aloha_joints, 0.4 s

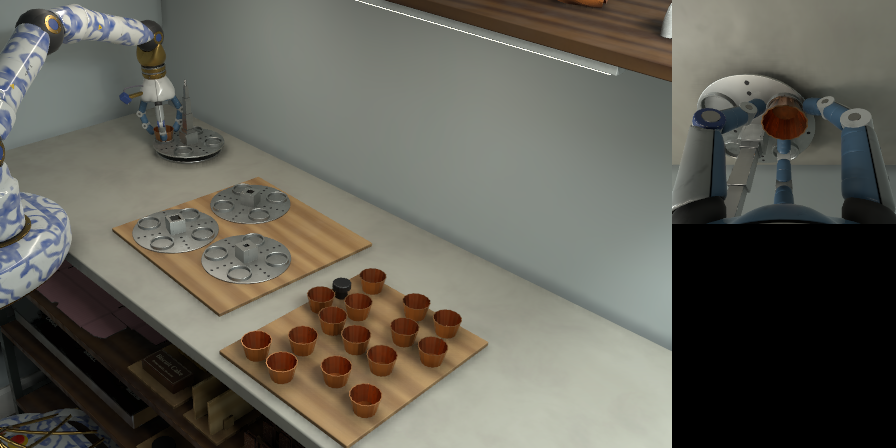R joints -40 62 -35 57 29 67 -45, 635 240 54, 6 -5 -100, 56 83 -1, 50, tips 0 -32 146, 29 16 147, -30 17 146. Torso joints 536. Base. Camera -453 -1412 917, 63 59 -50, 70 -71 4
[-0.693, 1.084, -0.612, 0.987, 0.511, 1.170, -0.794, 0.35, 0.000, -0.032, 0.146, 0.029, 0.016, 0.147, -0.030, 0.017, 0.146, 0.536, 0.000, 0.000, 0.000]

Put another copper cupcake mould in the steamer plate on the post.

[-0.693, 1.082, -0.613, 0.985, 0.510, 1.173, -0.793, 0.43, 0.000, -0.038, 0.146, 0.034, 0.020, 0.146, -0.034, 0.019, 0.146, 0.536, 0.000, 0.000, 0.000]
